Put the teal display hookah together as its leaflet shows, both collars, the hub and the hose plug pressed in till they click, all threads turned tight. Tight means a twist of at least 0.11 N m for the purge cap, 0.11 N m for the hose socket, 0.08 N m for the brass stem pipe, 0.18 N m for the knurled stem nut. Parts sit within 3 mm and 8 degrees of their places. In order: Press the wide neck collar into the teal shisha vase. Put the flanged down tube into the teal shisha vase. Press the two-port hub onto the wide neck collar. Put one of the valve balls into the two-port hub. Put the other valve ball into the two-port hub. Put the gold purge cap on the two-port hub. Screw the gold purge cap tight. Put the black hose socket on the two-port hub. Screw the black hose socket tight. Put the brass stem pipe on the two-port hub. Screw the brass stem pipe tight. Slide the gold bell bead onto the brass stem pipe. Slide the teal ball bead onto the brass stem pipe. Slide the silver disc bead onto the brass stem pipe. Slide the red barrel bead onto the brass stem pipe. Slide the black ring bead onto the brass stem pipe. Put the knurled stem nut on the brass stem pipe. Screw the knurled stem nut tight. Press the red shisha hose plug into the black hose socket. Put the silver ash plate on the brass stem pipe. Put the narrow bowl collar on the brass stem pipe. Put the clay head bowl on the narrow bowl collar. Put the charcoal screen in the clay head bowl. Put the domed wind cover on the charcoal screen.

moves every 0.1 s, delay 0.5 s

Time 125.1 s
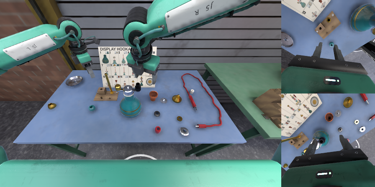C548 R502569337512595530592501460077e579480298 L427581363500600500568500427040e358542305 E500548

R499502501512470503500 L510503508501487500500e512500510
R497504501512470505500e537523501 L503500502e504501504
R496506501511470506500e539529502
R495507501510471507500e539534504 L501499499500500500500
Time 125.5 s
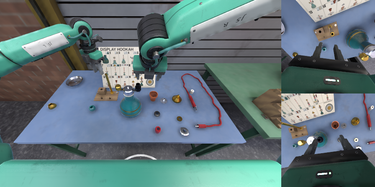C548 R504568338498587549600501503077e590482294 L436583372500600499591500458040e367540314 E500548

R495509502509470508500e539539504
R494509501509470509500e534537503
R494510500508470510500e527531501
R493510499506471510500e513513498
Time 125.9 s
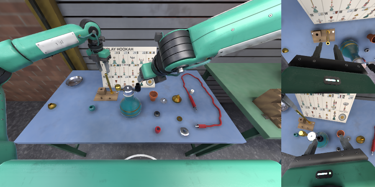C548 R503569339470577556589500546077e605491294 L440584375500600500596500472040e369540316 E500548

R493507500505476509500e489482495
R494503501504482508500e460449491
R495501500503485507500e457453494
R495504497502484506500e472481505
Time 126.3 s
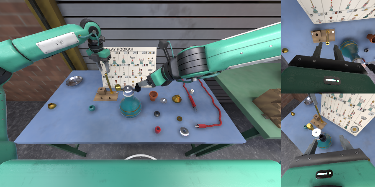C548 R500573339439565546560500580077e619506294 L440585375500600500596500472040e369540316 E500548

R493508497501481507500e485505519
R491511498501481507500e489516526
R486513499500488504500e494523526
R483511499e498524522
